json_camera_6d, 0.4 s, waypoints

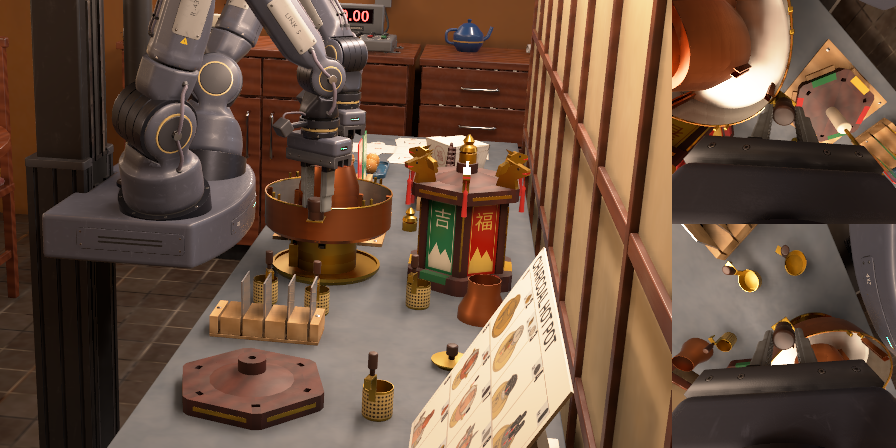R -34 -38 1824, -4 96 28, -77 -21 60, 30. L 10 -116 2093, -4 96 29, -42 -27 86, 30. Base. Camera 651, 4 -96 -28
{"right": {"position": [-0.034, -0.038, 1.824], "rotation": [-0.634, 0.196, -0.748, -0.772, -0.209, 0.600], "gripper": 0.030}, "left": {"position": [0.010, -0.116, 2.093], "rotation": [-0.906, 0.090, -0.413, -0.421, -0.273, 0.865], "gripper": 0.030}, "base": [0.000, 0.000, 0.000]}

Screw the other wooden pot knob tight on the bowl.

{"right": {"position": [-0.033, -0.038, 1.824], "rotation": [-0.634, 0.195, -0.748, -0.772, -0.209, 0.600], "gripper": 0.041}, "left": {"position": [0.010, -0.117, 2.093], "rotation": [-0.906, 0.090, -0.414, -0.422, -0.272, 0.865], "gripper": 0.045}, "base": [0.000, 0.000, 0.000]}
